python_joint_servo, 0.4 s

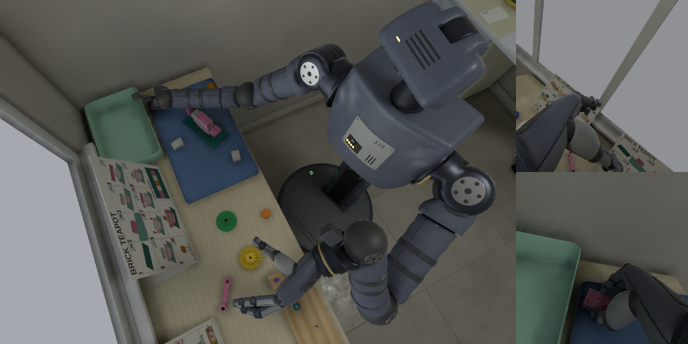R joints 18 34 29 52 -19 -66 97, 405 -762 25, 28 -19 -94, -55 -84 0, 15, tips 15 26 124, 15 67 125, 7 44 71, -10 40 62, -21 40 56. L joints 62 14 -26 124 26 -105 103, 552 50 542, 46 -75 -48, -84 -54 4, 96, tips 15 12 123, 21 -106 124, 4 -106 125, -13 -107 122, -28 -104 102. Torso joints 751. Base. Camera 558 85 1160, -23 -27 -93, -76 65 0
right.servo_j([0.316, 0.602, 0.509, 0.902, -0.327, -1.148, 1.699])
right.gripper.move(0.015)
right.move_thumb(0.015, 0.026, 0.124)
right.move_index(0.015, 0.067, 0.125)
right.move_middle(0.007, 0.044, 0.071)
right.move_ring(-0.010, 0.040, 0.062)
right.move_little(-0.021, 0.040, 0.056)
left.servo_j([1.076, 0.237, -0.446, 2.156, 0.446, -1.835, 1.792])
left.gripper.move(0.096)
left.move_thumb(0.015, 0.012, 0.123)
left.move_index(0.021, -0.106, 0.124)
left.move_middle(0.004, -0.106, 0.125)
left.move_ring(-0.013, -0.107, 0.122)
left.move_little(-0.028, -0.104, 0.102)
torso.move(0.751)
base.move(0.000, 0.000, 0.000)

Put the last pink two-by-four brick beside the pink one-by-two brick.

right.servo_j([0.282, 0.606, 0.531, 0.999, -0.292, -1.200, 1.639])
right.gripper.move(0.000)
right.move_thumb(0.016, 0.041, 0.120)
right.move_index(0.017, 0.052, 0.121)
right.move_middle(0.007, 0.044, 0.067)
right.move_ring(-0.010, 0.041, 0.057)
right.move_little(-0.021, 0.040, 0.053)
left.servo_j([1.077, 0.237, -0.445, 2.157, 0.447, -1.836, 1.793])
